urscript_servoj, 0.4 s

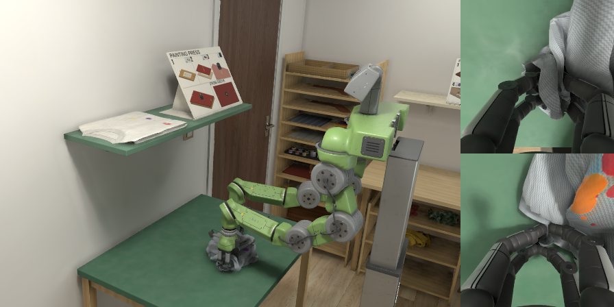R joints -15 5 46 43 142 115 70, 539 -70 815, 0 1 -100, 5 100 1, 0, tips 18 7 143, 18 22 144, -18 4 147, -18 -5 147. L joints -7 -21 64 55 41 -119 135, 468 148 823, 1 -1 -100, -5 -100 1, 5, tips 18 32 145, 18 11 140, -18 10 140, -18 29 144. Torso joints 741. Base. Camera -209 1567 1854, 41 -85 -33, -89 -45 5
servoj([-0.2689, 0.0898, 0.8020, 0.7466, 2.4835, 2.0027, 1.2280]) # right
rq_move(255) # right
set_thumb([0.018, 0.007, 0.143]) # right
set_index([0.018, 0.022, 0.144]) # right
set_middle([-0.018, 0.004, 0.147]) # right
set_ring([-0.018, -0.005, 0.147]) # right
servoj([-0.1192, -0.3752, 1.1157, 0.9610, 0.7155, -2.0770, 2.3486]) # left
rq_move(245) # left
set_thumb([0.018, 0.032, 0.145]) # left
set_index([0.018, 0.011, 0.140]) # left
set_middle([-0.018, 0.010, 0.140]) # left
set_ring([-0.018, 0.029, 0.144]) # left
set_torso([0.741])
set_base([0.000, 0.000, 0.0000])

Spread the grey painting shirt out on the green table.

servoj([-0.2692, 0.0605, 0.8729, 0.7617, 2.4350, 2.0894, 1.1811]) # right
set_thumb([0.018, 0.028, 0.126]) # right
set_index([0.018, -0.016, 0.124]) # right
set_middle([-0.018, -0.038, 0.112]) # right
set_ring([-0.018, 0.038, 0.112]) # right
servoj([-0.1250, -0.4057, 1.1955, 0.9590, 0.7502, -2.1626, 2.4070]) # left
rq_move(255) # left
set_thumb([0.018, 0.001, 0.134]) # left
set_index([0.018, 0.039, 0.115]) # left
set_middle([-0.018, 0.039, 0.115]) # left
set_ring([-0.018, -0.012, 0.126]) # left
set_base([0.000, 0.000, -0.0002])
